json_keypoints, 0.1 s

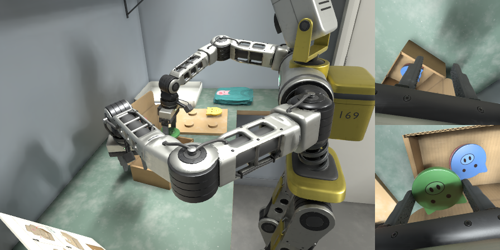R 507 -31 118, 10 0 -100, -3 100 -1, 82. L 510 244 160, 7 -20 -98, 94 34 0, 50. Base. Camera 142 763 643, 29 -82 -50, -95 -30 -6
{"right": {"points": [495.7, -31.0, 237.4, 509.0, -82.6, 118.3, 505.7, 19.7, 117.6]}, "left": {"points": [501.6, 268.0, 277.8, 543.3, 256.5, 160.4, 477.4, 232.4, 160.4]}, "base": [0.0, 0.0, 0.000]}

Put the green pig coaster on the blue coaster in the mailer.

{"right": {"points": [490.5, 22.9, 237.2, 505.2, -23.6, 118.3, 501.4, 68.6, 117.6]}, "left": {"points": [501.4, 268.3, 277.7, 543.1, 256.7, 160.4, 477.2, 232.6, 160.3]}, "base": [0.0, -0.1, 0.000]}
